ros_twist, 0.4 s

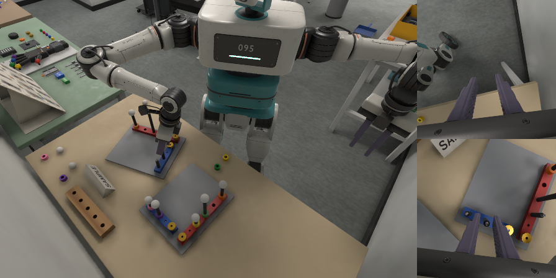R 346 -264 94, 3 -30 -95, -99 -11 0, 26. L 310 400 227, 0 0 -100, 60 80 0, 37. Base. Camera 837 20 804, -62 -13 -77, -20 98 0

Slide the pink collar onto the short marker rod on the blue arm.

right_twist: {linear: {x: 0.007, y: -0.041, z: 0.129}, angular: {x: 0.00, y: 0.00, z: 0.04}}
right_gripper: {position: 0.026}
left_twist: {linear: {x: 0.000, y: 0.000, z: 0.000}, angular: {x: 0.00, y: 0.00, z: 0.00}}
left_gripper: {position: 0.037}
cmd_vel: {linear: {x: 0.000, y: 0.000}, angular: {z: 0.000}}
